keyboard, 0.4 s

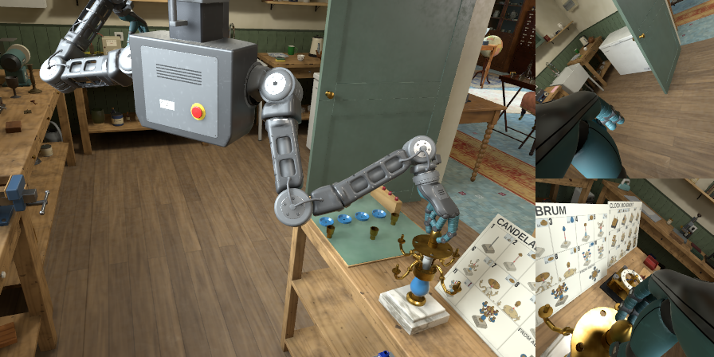R 478 578 863, 0 100 0, 50 0 -87, 25, tips 16 27 124, 25 67 125, 7 67 125, -10 42 56. L -498 290 1666, 0 100 0, -43 0 -90, 96, tips 15 12 123, 21 -106 124, 4 -106 125, -13 -107 122. Base. Camera 861, 3 46 89, 100 -6 0

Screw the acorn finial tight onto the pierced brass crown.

R> f1 s1 q42 z4 ring 0 0 4
